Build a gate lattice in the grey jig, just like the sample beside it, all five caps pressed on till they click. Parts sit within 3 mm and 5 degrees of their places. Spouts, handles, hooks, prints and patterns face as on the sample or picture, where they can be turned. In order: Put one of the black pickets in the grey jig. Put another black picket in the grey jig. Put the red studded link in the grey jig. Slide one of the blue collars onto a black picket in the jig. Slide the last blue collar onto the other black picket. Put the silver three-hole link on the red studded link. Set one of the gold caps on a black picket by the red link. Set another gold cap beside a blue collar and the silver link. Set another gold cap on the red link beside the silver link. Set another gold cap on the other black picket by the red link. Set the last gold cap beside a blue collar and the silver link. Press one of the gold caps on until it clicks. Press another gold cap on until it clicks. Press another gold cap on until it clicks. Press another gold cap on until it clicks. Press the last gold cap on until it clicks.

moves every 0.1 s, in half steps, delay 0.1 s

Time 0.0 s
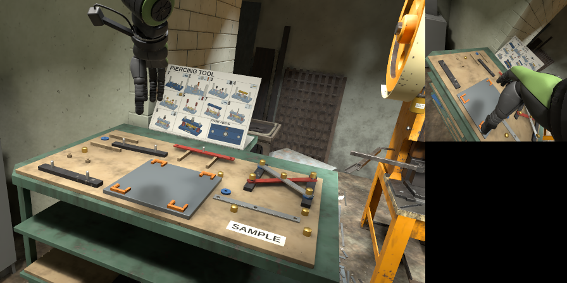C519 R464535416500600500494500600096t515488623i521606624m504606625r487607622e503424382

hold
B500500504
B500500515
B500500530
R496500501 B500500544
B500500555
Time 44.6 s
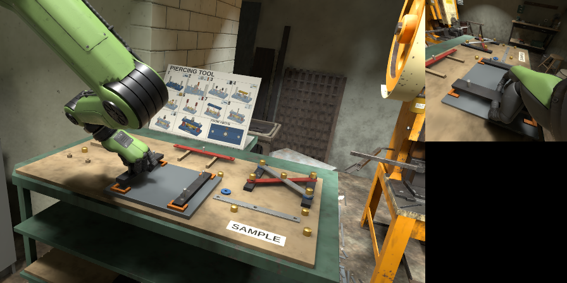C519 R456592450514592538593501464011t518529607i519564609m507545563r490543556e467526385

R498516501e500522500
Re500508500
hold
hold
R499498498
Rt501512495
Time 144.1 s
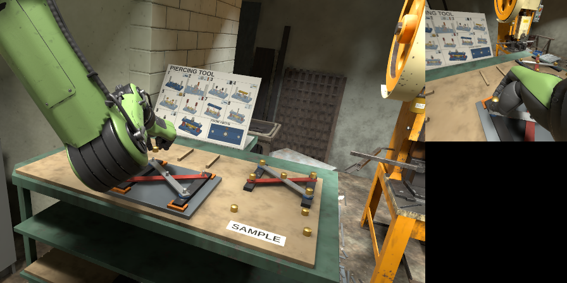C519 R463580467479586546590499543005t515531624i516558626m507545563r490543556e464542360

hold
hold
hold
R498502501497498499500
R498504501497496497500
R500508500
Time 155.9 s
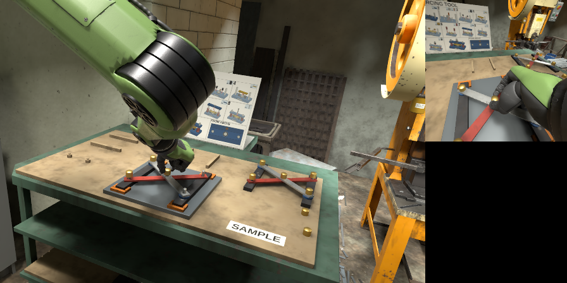C519 R476586445471588538580500560004t516533624i516561625m507545563r490543556e485512346

hold
hold
Rt500505499i500495498
Rt500501500i500499500
Rt500498500i500501500
Rt500497500i500503500
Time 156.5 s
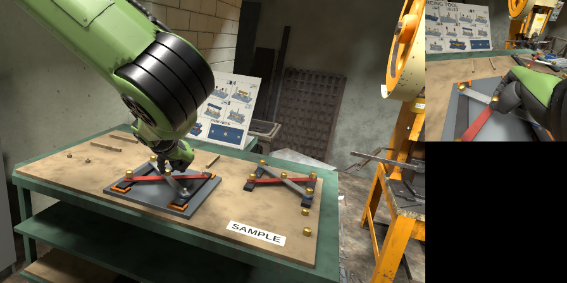C519 R476586445471588538580500560005t515533624i516562625m507545563r490543556e485512346

Rt500496500i500504500
Rt500495500i500506500m500500502r500499502
Rt500496500m500499506r500499505
Rt500497500r500499505
Ri499501500m500500506r500499506
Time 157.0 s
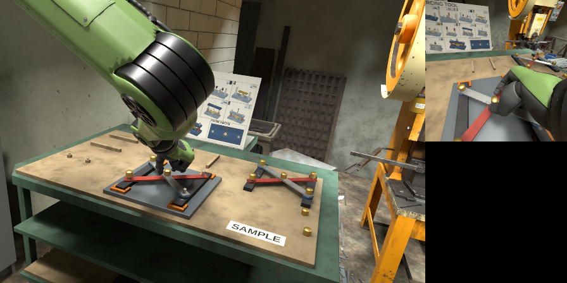C519 R476586445471588538580500560014t515527624i516568626m507544565r490542559e485512346

Rm500500506r500499505
R500490500499500498500t500499500
R500474500497500499500
R510464509499504498500m500500501r500500501
R528462521503514497500
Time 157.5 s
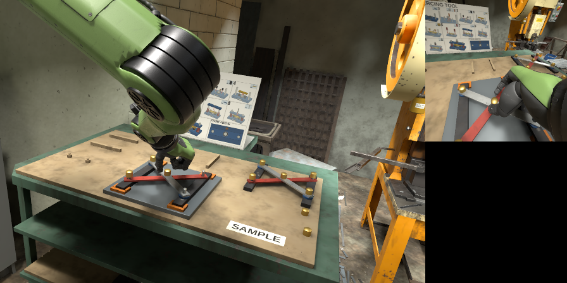C519 R476584445472588538580500560016t515525624i515569626m507543573r490540565e487509348

R548470535507522495500
R568482542508528493500
R581494545510530492500
R584500548510530494500
R587500551509530494500
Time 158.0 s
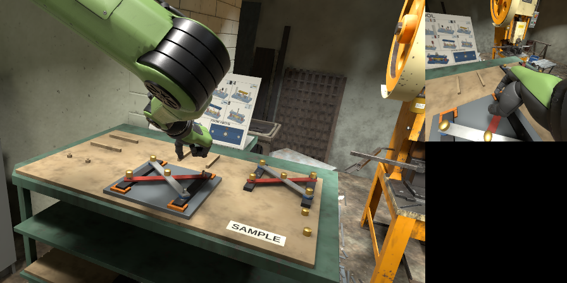C519 R491577454485587547591493542016t515525624i515569626m507543574r490540566e489509354

R587498556509530494500
R587498556505530496500
R589500555503532497500
R584500555500530500500
R576502550496528501500
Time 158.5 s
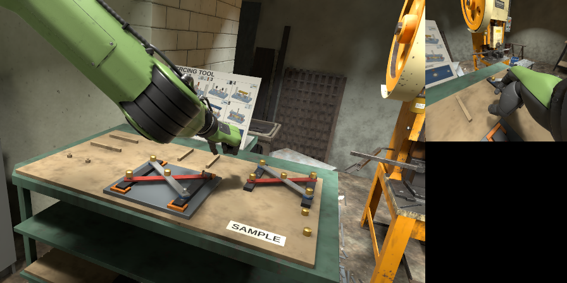C519 R515578469503584554598488514016t515525624i515569626m507543574r490540566e480524367

R562504542495522504500
R543504532493518505500
R525502520493512505500
hold
R504498499
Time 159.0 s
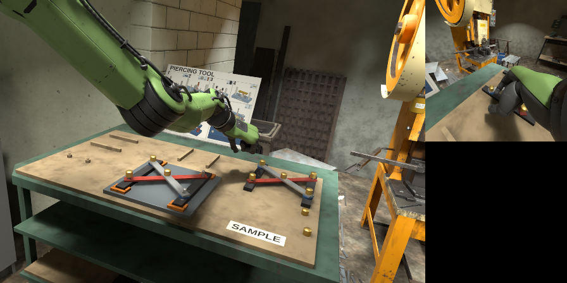C519 R529580479509587549600492496016t515525624i515569626m507543574r490540566e474529388

hold
hold
B500500496
B500500483
B500500465
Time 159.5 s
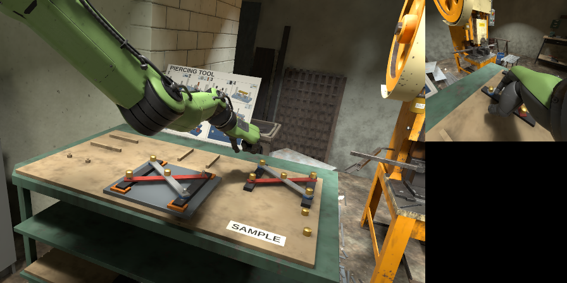C519 R530580479510587548600492495016t515525624i515569626m507543574r490540566e474529388

R503500497 B500500450
R502500495 B500500440
B500500435
B500500437
B500500446
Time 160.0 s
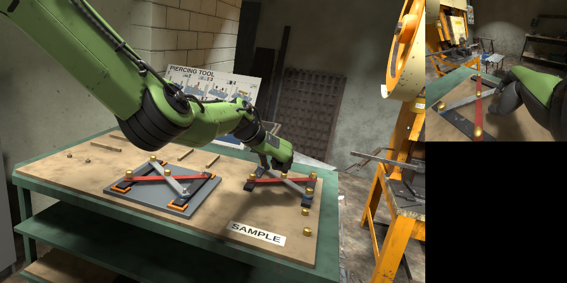C519 R551580447519587546597492476016t515525624i515569626m507543574r490540566e479529368

B500500459
B500500476
R499498503
R498498505
hold
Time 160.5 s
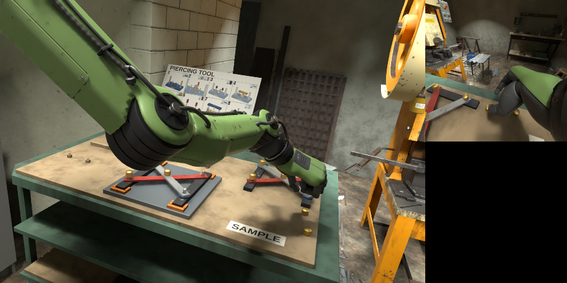C519 R561580422524587543593492464016t515525624i515569626m507543574r490540566e479529354

hold
hold
R508512503501504504500
R516524509505508507500
R520538513505504507500
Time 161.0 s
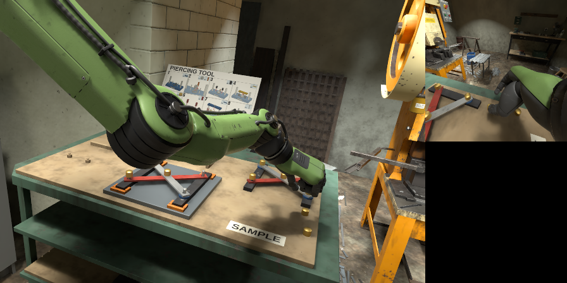C519 R562581424524587543593493463016t515525624i515569626m507543574r490540566e479529356

R522546511504500505500
R514546503504498505500
R506542498501496504500
R499532498
R499520498501498502500
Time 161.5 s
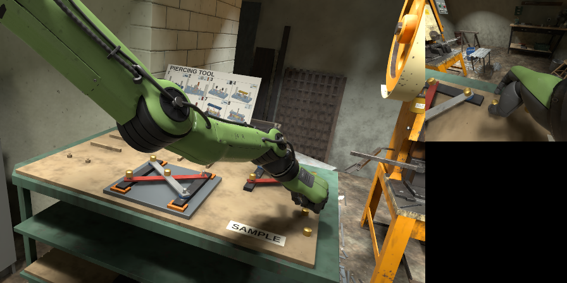C519 R565593426519587546593499463016t515525624i515569626m507543574r490540566e479528368

hold
R500502500
hold
hold
R499502498t500504500i500495500
R499504498t500505500i500494500
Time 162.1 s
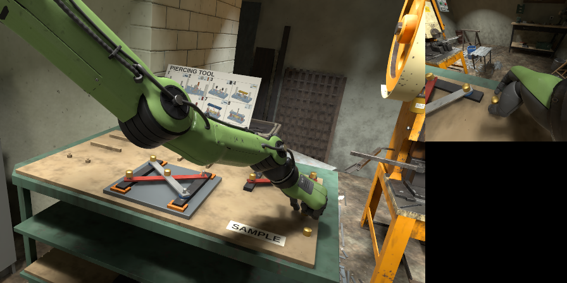C519 R565595426518587547593500464016t515525624i515569626m507543574r490540566e478528370

Ri500494500
Rt500504500i501494500
Rt500504500i501494500
Ri501494500
Rt500502500i500496499
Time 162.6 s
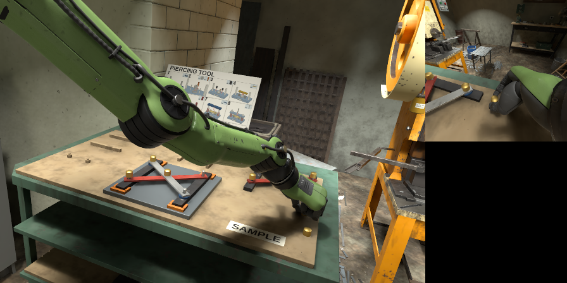C519 R565596426518587547593500464007t515531624i516561626m507543574r490540566e478528370

Rt500506498i501493497m500500499r500500498
Rt501511497i502490496m500500497r500500497
Rt501512496i502490496r500500497
R500500500t501512497i501489497m500500497r500500497
Rm500500497r500500497
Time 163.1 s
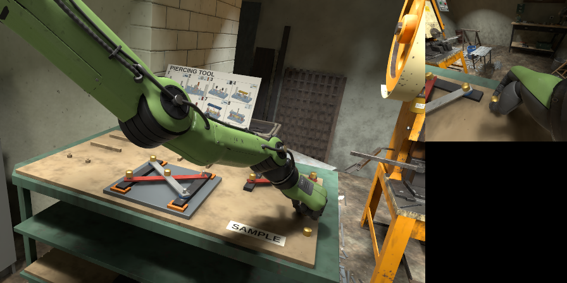C519 R565596426518587547593500464005t515531624i516559625m507543571r490540563e478528370

R500498500t501511497m500500497r500500497
R501490502499500498500i502488496m500500497r500500497
R501480502t501509497i502490496m500500497r500501497
R500466500499502496500t501506498i501494498m500500497
R498450501498504494500t501505499i501496499m500501498r500501499
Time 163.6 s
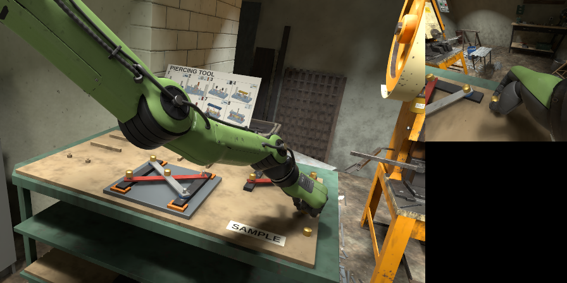C519 R566594426519587546593499464005t515531624i516559625m507544567r490541558e479528369

R489438504498504494500m500501500r500501500
R474436510500500494500r500500501
R447448523500492496500i500494498
R422466537499484498500t501507498i501492498
R410484544500478500500t501508498m500500499r500501499
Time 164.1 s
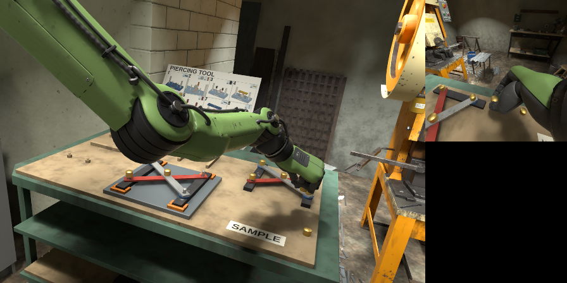C519 R560579428523586545593494464006t515531624i516560626m507545566r490542558e479529358

R404496545501476502500t501509497i502490497
R400502546499476503500t501510497m500500498r499501498
R401502544499474503500t501511497i502488496
R399502544501474504500
R399502543501474504500i501489496
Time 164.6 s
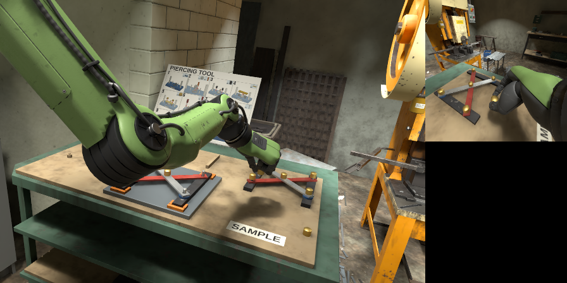C519 R534576439512587549599495485005t516532624i517559626m507545564r490543556e472536352

R399504543501474504500t501508498i500492497
R400506540501474504500t501507498i500493498
R406508535501476504500t501505499i501495499m499500501r500500501
R419512530500478504500m499500502r501499502
R450526520499484503500i501494498
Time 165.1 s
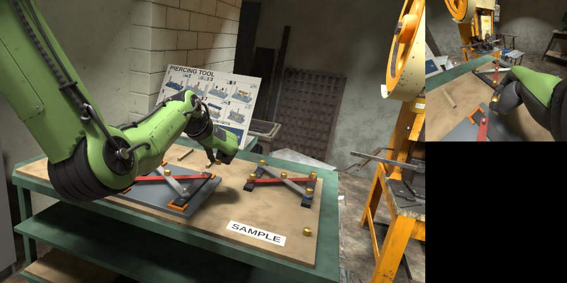C519 R506577450497586551600498509006t516532624i516560626m507545564r489543556e460544352

R478534511498490501500m500500502
R494524502498496501500r500500501
hold
hold
R498500501
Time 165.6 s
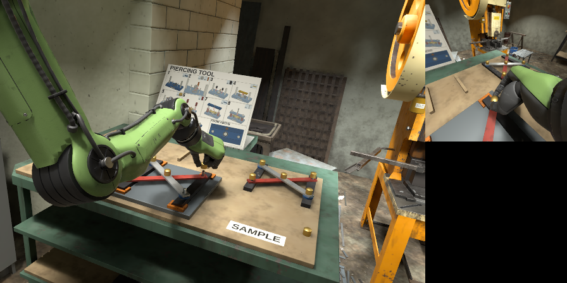C519 R500582452492587549599500517006t516531624i516559626m506545566r490542559e455546353

hold
R500504500500498500500
R502506499501496497500
R502510499
R500510500500498500500
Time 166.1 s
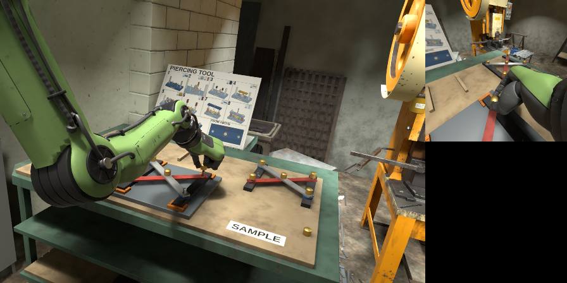C519 R500584452492587549598498519006t516531624i516559626m506545566r490542559e455546353

R498514501
R500514500500498500500
R500510500
hold
hold
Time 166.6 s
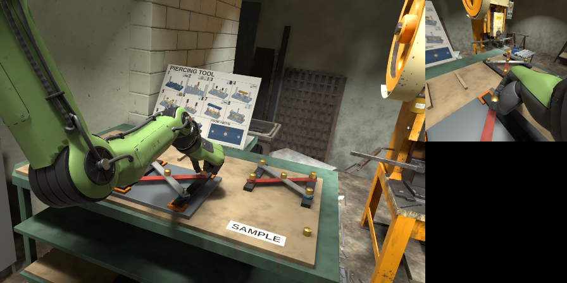C519 R500587452491587549598499520006t516531624i516559626m506545566r490542559e455547353

hold
Rt500503499i500497499
Rt500499500i500499500
Rt500498500i500501500
Rt500497500i500503500
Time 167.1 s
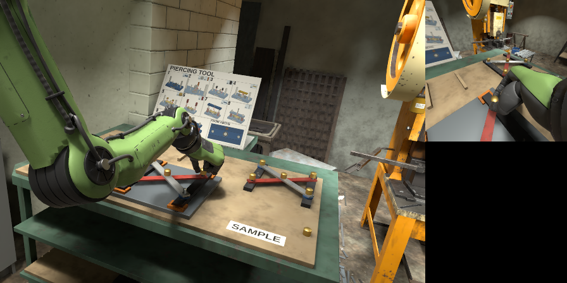C519 R500587452491587549598499520007t516530624i516560626m506545566r490542559e455547353

Rt500496500i499504500
Rt500495500i499508500m500500502r500499502
Rt500497500m500498504r500499504
Rm500499505r500499505
Rm500499504r500499504
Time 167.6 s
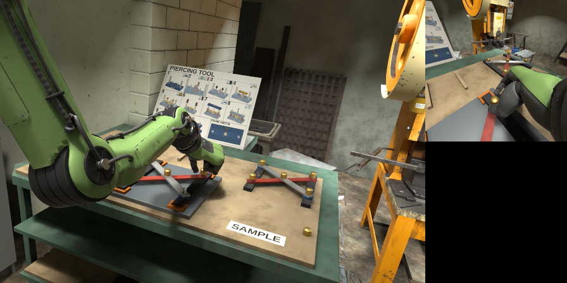C519 R500587452491587549598499520016t515525624i515568626m506543569r490541562e455547353

Rr500499503
R500490500m500500502r500500502
R500474500501502497500
R509460490503504497500m500501502
R526456473507510495500
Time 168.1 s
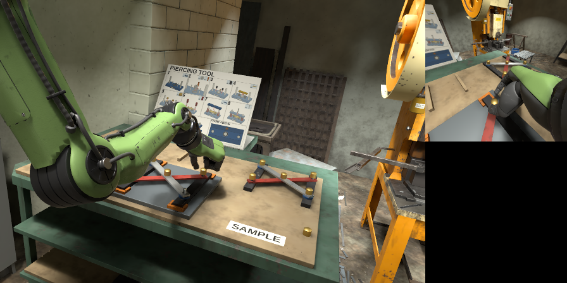C519 R500583452493586550598498519017t515524624i515570626m506543573r490540566e455546352

R548466453507514495500
R566482439504514494500
R577494433501516493500
R580498431498518494500
R580498431498518494500
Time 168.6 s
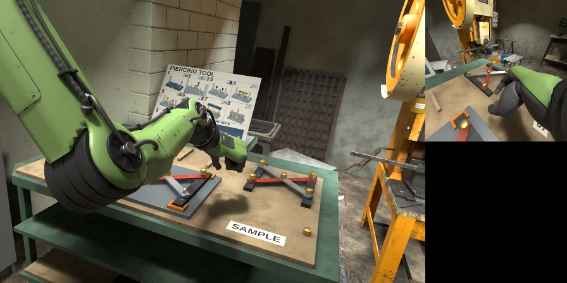C519 R517577437504585553600492505017t515524624i515570626m506544574r490540566e467538340

R580498431496520495500
R580500431496522495500
R581500433496526495500
R577500435495530498500
R571500435496534500500
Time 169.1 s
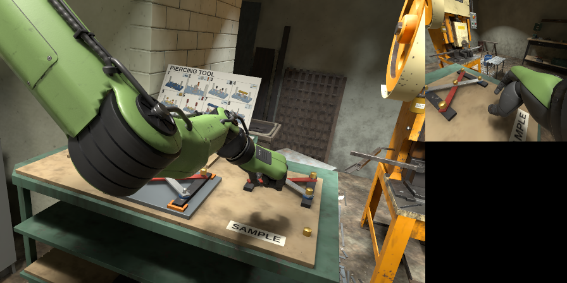C519 R539577419518586548598488484017t515524624i515570626m506544574r490540566e477526332

R562500441497534499500
R551502450500534500500
R538506461503534503500
R527508470504534505500
R518506480503524503500
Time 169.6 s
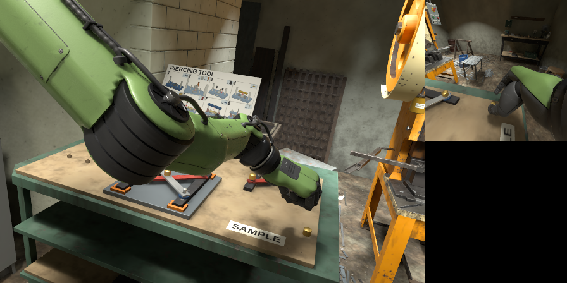C519 R554579405531586540588489454017t515524624i515570626m506544574r490540566e481523334

R507502491501512502500
hold
hold
hold
hold
R510510503503502501500
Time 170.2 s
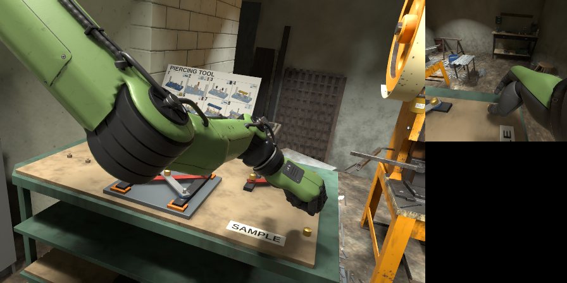C519 R555580403533586538584491447017t515524624i515570626m506544574r490540566e480524336

R517522506506506504500
R523538508507504506500
R524548506505500507500
R516548502502498506500
R506540500502496506500
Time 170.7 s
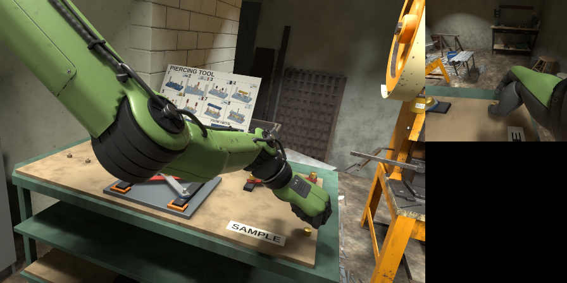C519 R560589405530586541583497445017t515524624i515570626m506544574r490540566e479528343

R499530498
R497520499
R500508500501500502500
hold
hold
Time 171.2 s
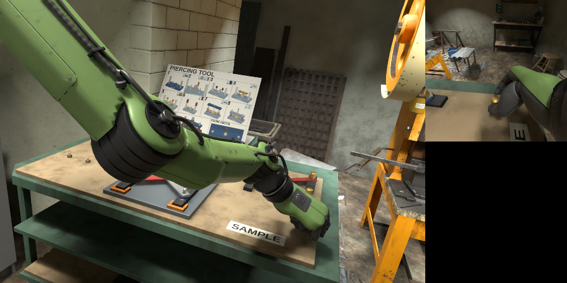C519 R561595405527587542584500446017t515524624i515570626m506544574r490540566e477530347

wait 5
R499502498t500505500i501493500
R499506498500498500500
Rt499505500i500493500
Rt500504500i500493500
Rt500504500i500493500
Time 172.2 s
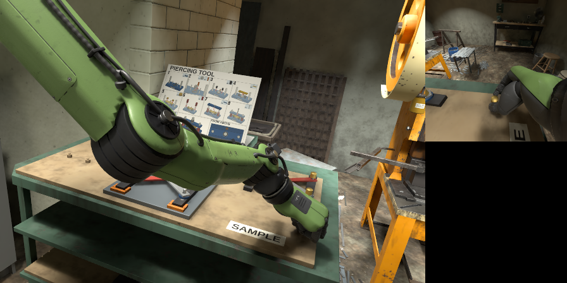C519 R561596404527587542585500447008t515530624i516562626m506544574r490540566e477530347

Rt500502500i500496499
Rt500504499i501494498m500500499
Rt501509497i502491496m500500497r500500497
Rt501513496i502488496
Rm500500497r500500497
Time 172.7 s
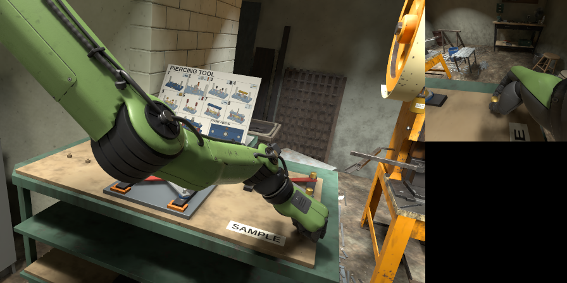C519 R561596404527587542585500447006t515530624i516558625m506544572r490540564e477530347

Rm500500497r500500497
Rm500500497r500500497
R500498500m500500497r500500497
R500490500499500498500
R500478500m500500497r500501497
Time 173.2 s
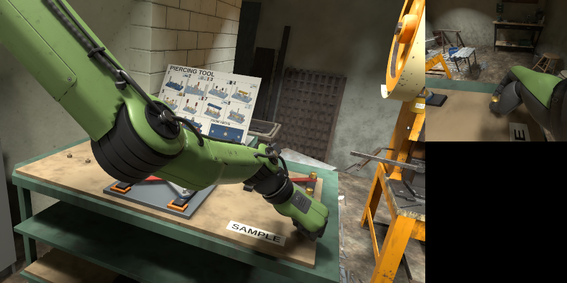C519 R561596404527587542585500447005t515531624i516559626m507544568r490540560e477530347

R500460500498502494500
R496444501499502492500m500500497r500501498
R481432507500494489500
R462432513499484487500m500501497r500501499
R440450522499474492500
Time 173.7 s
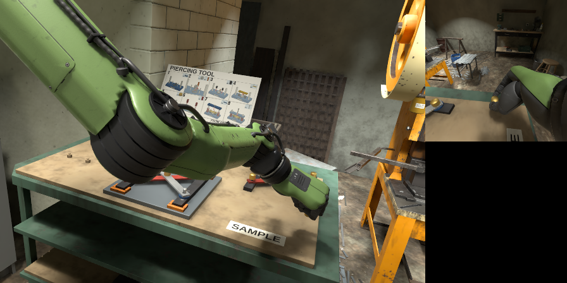C519 R558582405532585542586493449005t515531624i516559626m507544564r490542557e480526340

R422474531499466496500
R412490533497462499500
R406498533497462503500
R399502534498464505500
R394504531498464505500
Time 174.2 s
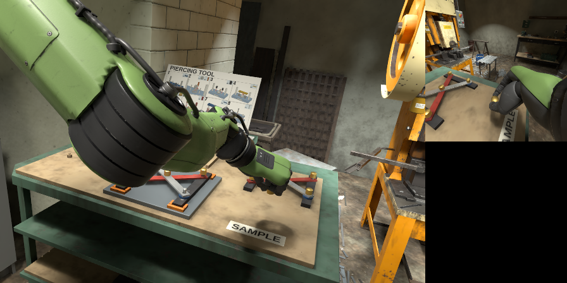C519 R535576413519585549597490479006t515531624i516559626m507545562r490542556e480520327

R392504530500464506500
R391502528500468506500
R390502527500470506500
R391504524500470506500
R399508521500474506500
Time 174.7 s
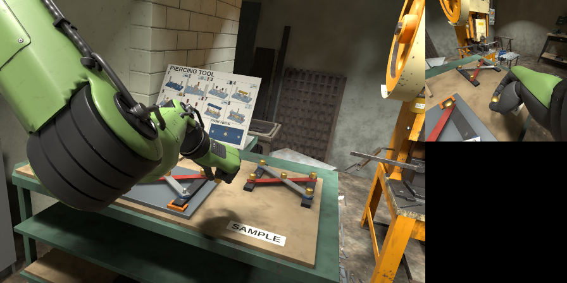C519 R505576421499586551599495509006t515531624i516559626m507545562r490542556e474524321

R410514517500480506500
R444526510498488505500
R476536505494494502500
R494526502
R498510501
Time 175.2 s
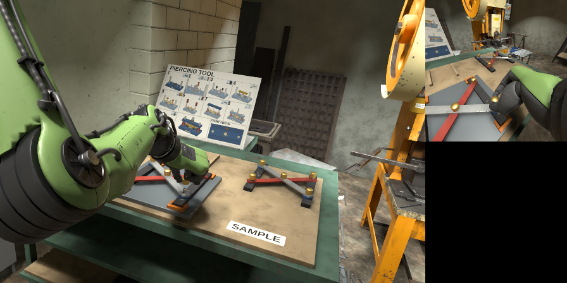C519 R489582424490587549597499522006t515531624i516559626m507545562r490542556e462534321

hold
hold
R501504497502498499500
R501508497504494500500t503512496r500501499
R502510499
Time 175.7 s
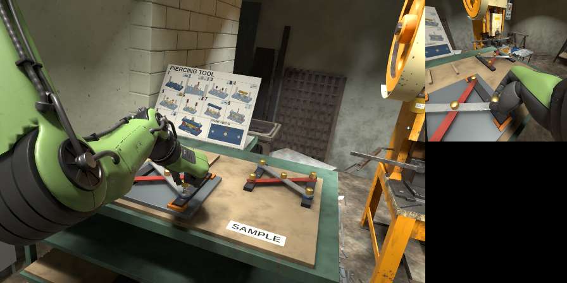C519 R489583424489586549597499524006t515531624i516559626m507545562r490543556e461534321

R502512499500498500500
R500514500500498500500
R498514501500498500500t500511497
R500510500
hold
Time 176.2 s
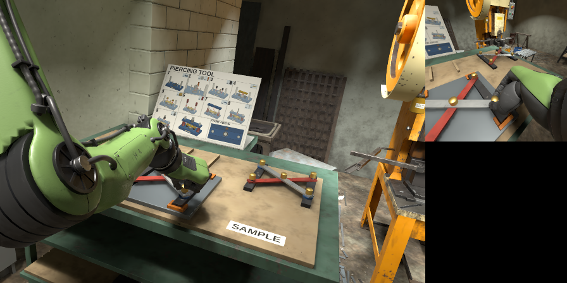C519 R489586424488586550597499526005t516532624i516559626m507545562r490543555e460535320

hold
hold
Rt500506498i501494498
Rt501500500i500499500
Rt500499500i500502500
